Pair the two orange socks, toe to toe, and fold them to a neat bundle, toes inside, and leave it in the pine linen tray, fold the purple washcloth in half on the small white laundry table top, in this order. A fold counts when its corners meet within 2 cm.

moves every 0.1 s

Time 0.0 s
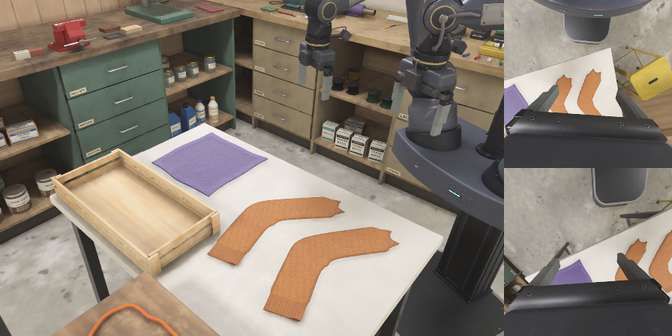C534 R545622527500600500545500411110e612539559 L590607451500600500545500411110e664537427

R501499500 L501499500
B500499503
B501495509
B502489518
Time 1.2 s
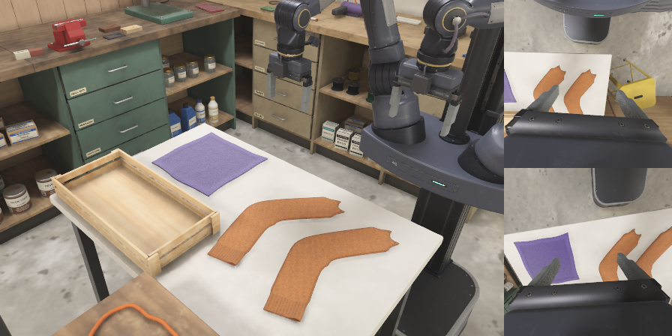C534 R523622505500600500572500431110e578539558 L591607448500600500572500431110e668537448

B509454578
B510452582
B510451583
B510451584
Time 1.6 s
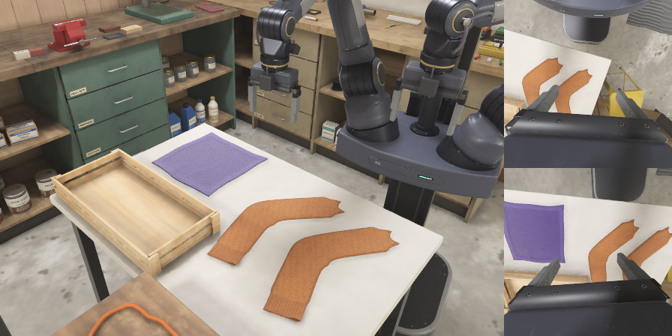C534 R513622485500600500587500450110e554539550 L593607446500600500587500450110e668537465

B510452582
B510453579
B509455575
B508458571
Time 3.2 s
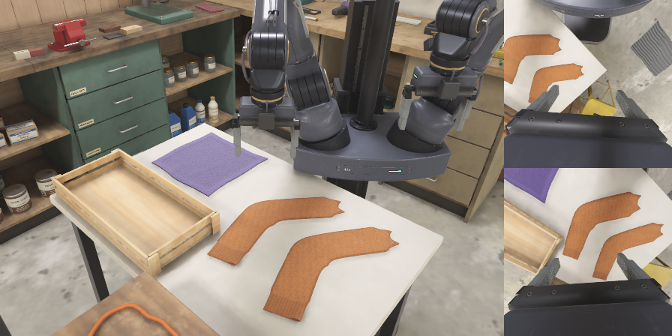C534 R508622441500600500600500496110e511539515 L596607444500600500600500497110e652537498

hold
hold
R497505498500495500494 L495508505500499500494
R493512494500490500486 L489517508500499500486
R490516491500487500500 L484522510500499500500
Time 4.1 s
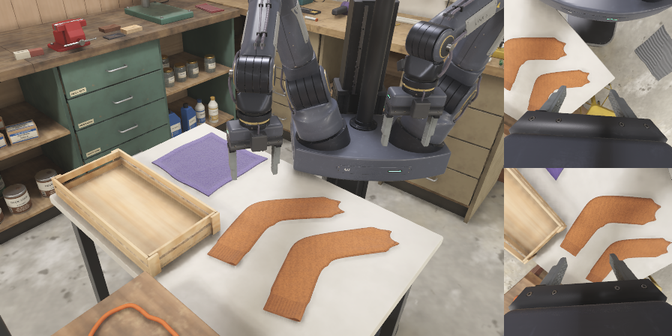C534 R501633435501600500596499526079e510541505 L586622450500600500600500500079e646538494

R487521488500482500491 L479530514500498500490
R487521488499482501500 L479530513500498500500
R487521489499482501491 L479529513500498500491
R487520489500482500500 L480529513500498501500
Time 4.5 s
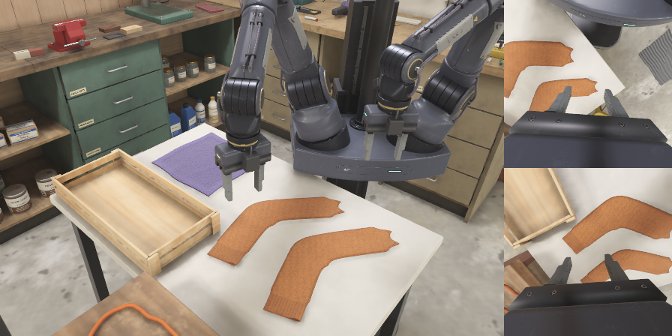C534 R495642429500600500586500551061e507545497 L577635455501600500600499503060e637539489

R487521488500482500491 L480530513500498501492
R487520488499483500500 L480528512500498501500
R488519490499484500493 L481527512500498500493
R489517491500485500500 L483525512500498500500
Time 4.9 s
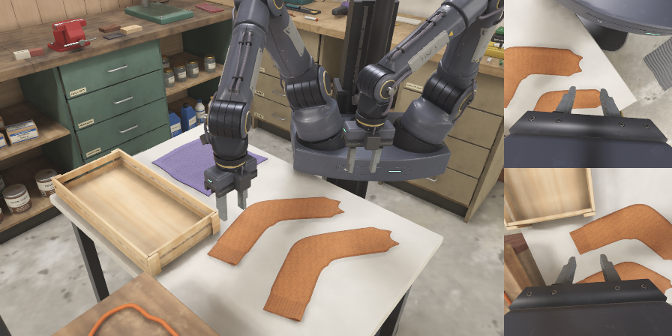C534 R490650424501600500572499570046e503551489 L569646460500600500600500506046e626543485

R490516491500485501494 L484524511500498501494
R491515491500486501500 L486522510
R492514492499488500496 L487520509499499500496
R493511494499490500500 L489516508499499500500
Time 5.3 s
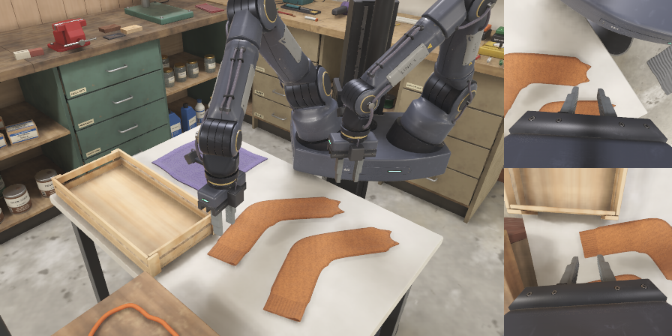C534 R484659420500600500554500584035e500556483 L561657464500600500600500508035e616546483

R495508496500492500500 L491512507
R498504498 L495507504
hold
hold
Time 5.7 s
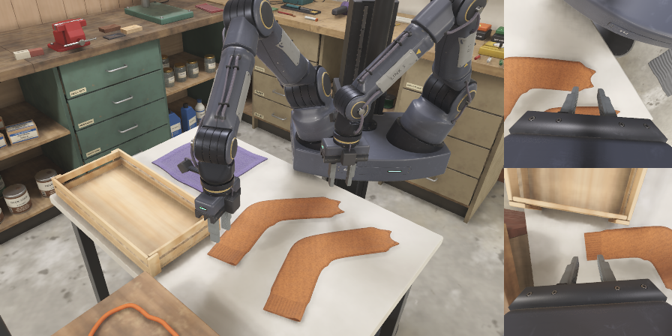C534 R483661418501600500547499588035e498558481 L558661466500600500600500509035e612548483

hold
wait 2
R501498501
R502498501 L502498501
R502498501
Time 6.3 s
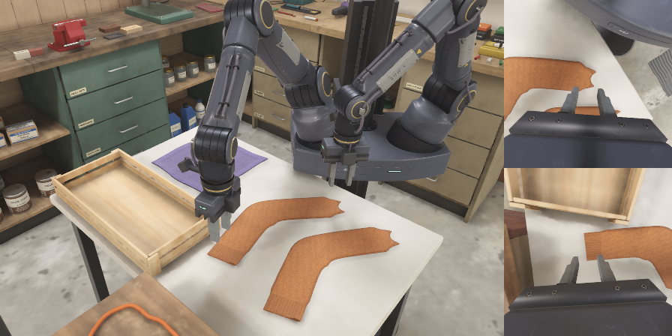C534 R483661418500600500548499588035e499558481 L558661466500600500600500509035e612548483

hold
hold
hold
R501515500499499500500 L501516501
R501531499 L501532500500499500500
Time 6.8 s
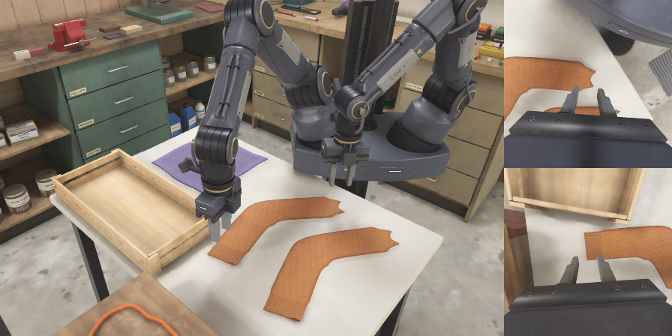C534 R483663418500600500547500588035e498559481 L559663466500600500600500509035e611549482

R500540500 L501539500
R500535499500500501500 L501535500
R501527500 L502529501
R502518501499500501491 L501520501500500501491
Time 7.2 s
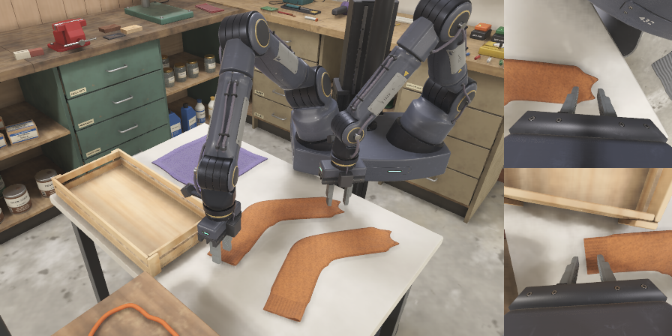C534 R483679418500600500547500588035e496567474 L559679466500600500600500510035e602556478

R502509503 L499509501
R502503504500500500474 L497503501500500500474
R503502506 L495502500
R504502507500500500472 L494502500500500499474
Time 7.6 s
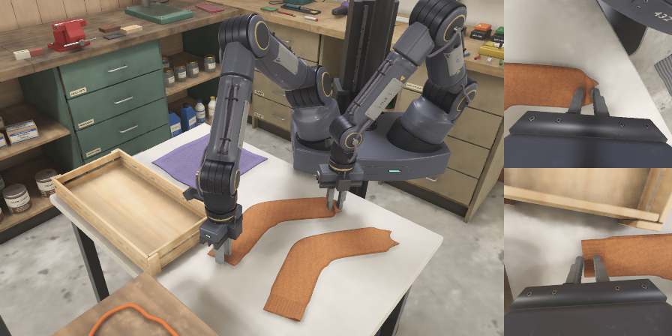C534 R484681419500600500547500588014e496567474 L557681466499600500600501510011e600558478

R504502506 L496502500
R503502505 L497502501
L498502501
R502502504
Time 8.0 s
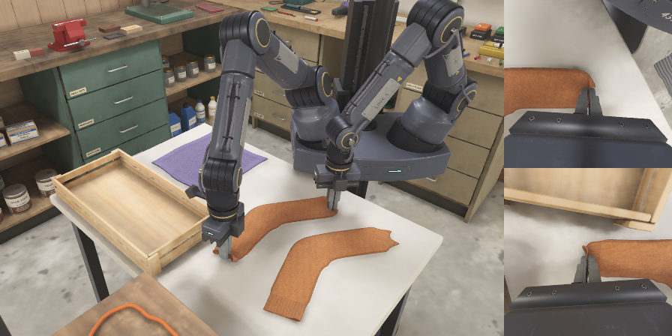C534 R485680420500600499547501588002e496566475 L555681465500600500600500510002e599558478

hold
R502500502 L500500501
R504496499 L502496499500499500500
R507490495500499500500 L505490497
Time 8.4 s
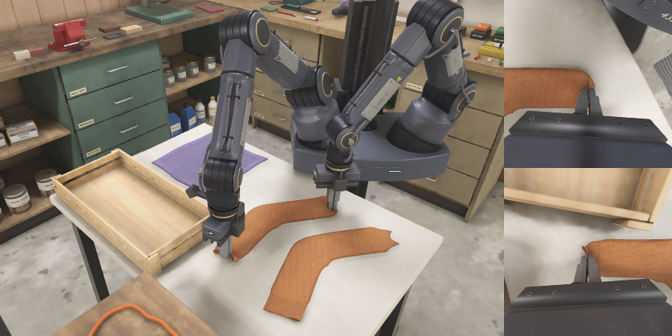C534 R485680420500600500547500588002e497566475 L555680465500600500599500510002e599558478

R513480488500497500500 L510480493500498500500
R517472483500497500500 L513473490500497500500
R521466479500497500500 L516468488500496500500
R522465477500496500500 L517465487500496500500e531485501
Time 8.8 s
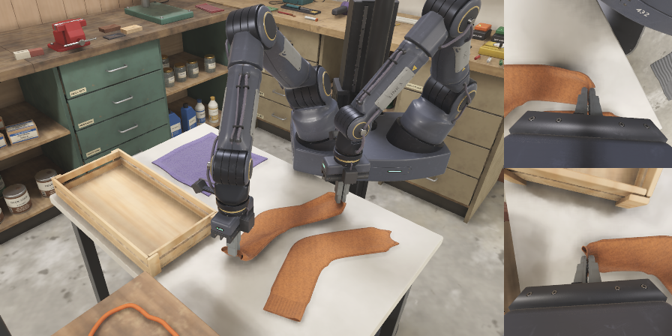C534 R491670413500600499543501590002e501562475 L560670461500600500599500514002e608552479

R522465477500496500500 L517465487500497500500
R520467479500497500500 L516468487500497500500
R518471482500497500500 L513472489500497500500
R514478487 L510479492500497500500
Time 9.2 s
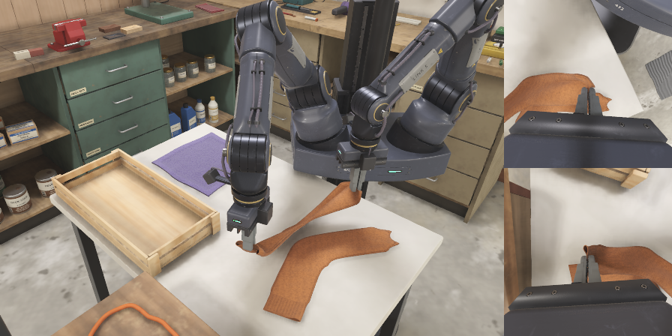C534 R499657405500600500539501592002e505560473 L566657456499600500598501518002e621546481

R508488493500499500500 L506488496
hold
hold
hold
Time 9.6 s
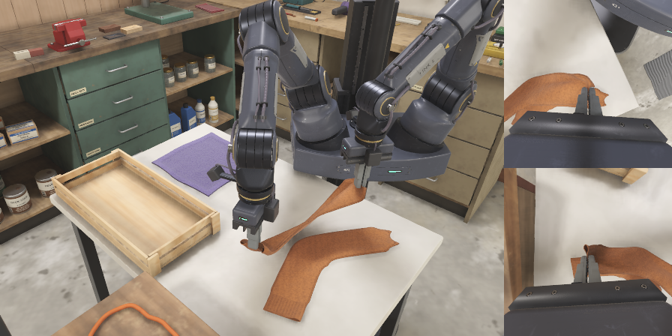C534 R502653402500600500537500593002e507560473 L568653454500600500598500520002e623545481

hold
hold
hold
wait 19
R508511491 L509512492
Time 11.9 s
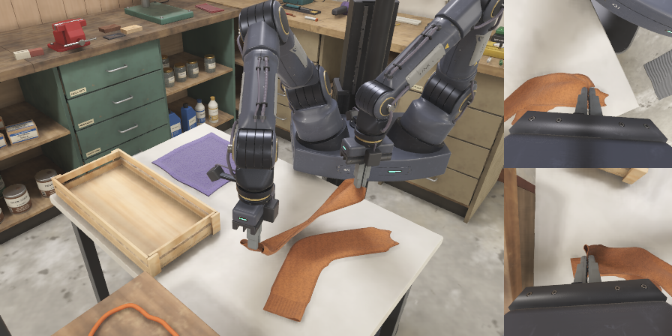C534 R502653402500600500537500593002e507560473 L568653454500600500598500520002e623545481

R516524482 L516524483
R520531477 L520530477
R519529478 L520530477
R518527480 L518528480
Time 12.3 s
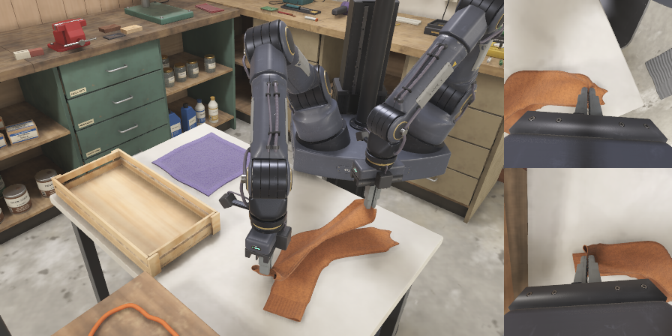C534 R509665393500600500537500593002e510570463 L575665445500600501598500520002e622550474

R518525481 L516525481
R517524483 L516523482
R515521485 L514521484
R512516488 L512517487
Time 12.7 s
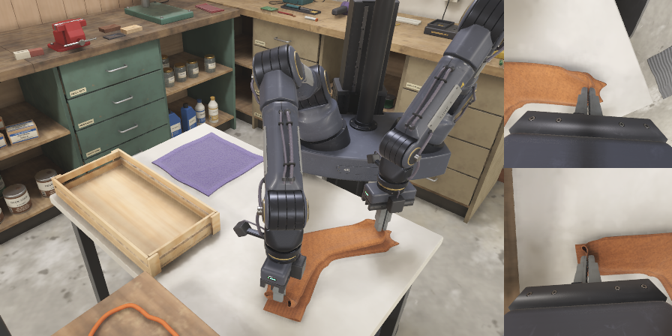C534 R516676385500600500537500593002e514580454 L581676437500600500598500520002e622556466

R508510491499500500523 L510511492500500500523
R504504496 L508505497
R501500499500500500524 L507501501500500500525
L506499502
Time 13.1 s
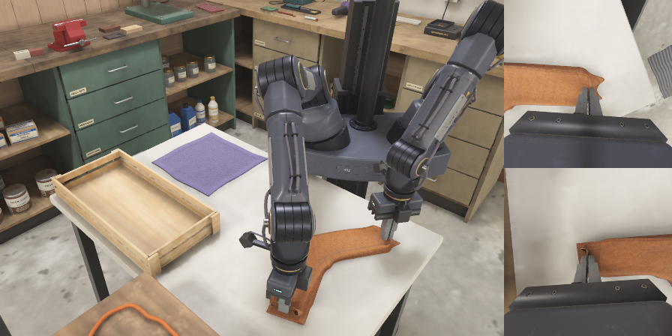C534 R517679382500600499538501593002e516583452 L585679435499600500598500520002e623558464

R500499500500499500526 L504498502500500499526
R500498500 L503498501
R500497500500500500529 L502496501
R500493499 L502489501
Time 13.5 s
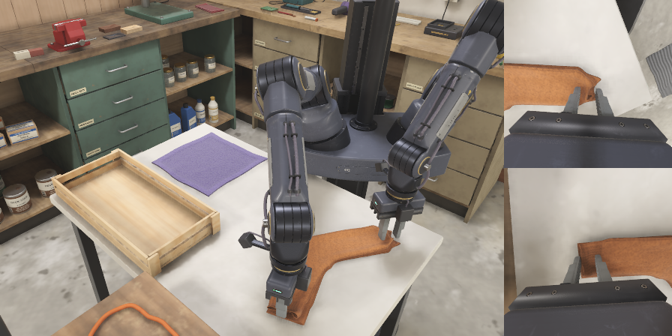C534 R517678382500600500537500593034e516583452 L586678435500600501598499520028e624558464

R500490498500500500506 L500482501
R499487497 L500477501
R499488497 L501477501
R500492498 L501485501
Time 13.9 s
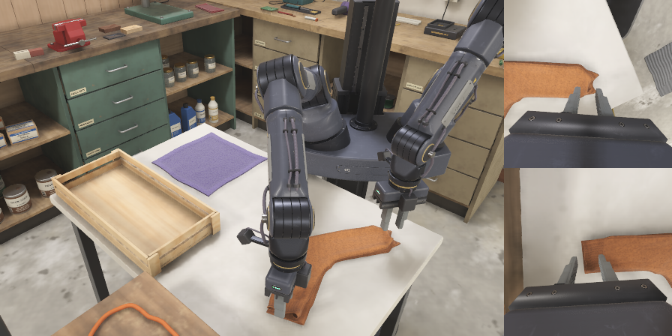C534 R517674381500600500537500593040e516582452 L586671435500600501598500520028e627553468

L500494501
R500499501
hold
hold
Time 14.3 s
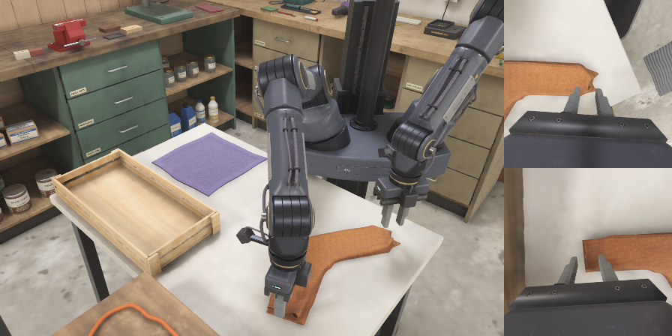C534 R517673380500600500537500593040e516582452 L586668435500600501598500520028e628553469

R501499501 L501500501
hold
hold
L501500501
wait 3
R504506498 L508489502499507501505
R506513496500499500500 L516479503499514501507
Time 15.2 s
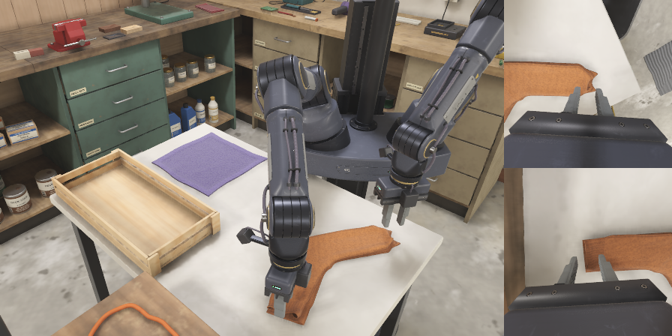C534 R517674380500600500537500593040e516583452 L587667435500600500599500516028e629552470

R506517498 L520475504499517501500
R503516500500499500490 L520478505500519500500
R501510503 L520484505500519500500
R501503505499500500471 L520490504500518500500
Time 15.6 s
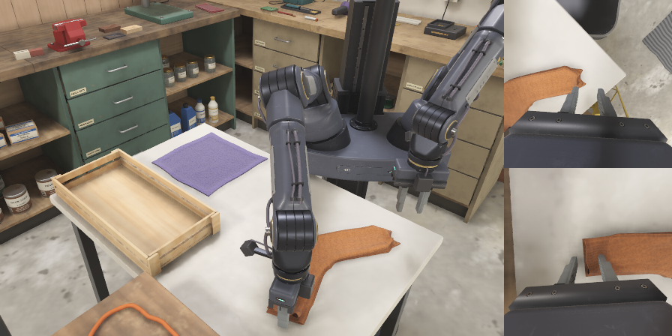C534 R518680379500600500536500593039e517587450 L595658437499600500599501489035e641547475

R503503508 L519493504500517500500
R503503510500500500463 L519493504500518499500
R502503508 L520493504500519499500
R502503506 L520494503500519500500
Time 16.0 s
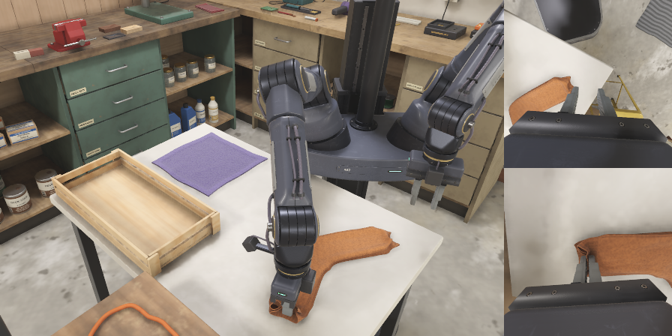C534 R520680382500600499536500593003e516584451 L604655438500600500593500463035e649546478

R501503505 L520495504500518500500
R501502504 L520494504500518500500
L520494505500519500500
R501501504 L520495505500519500500
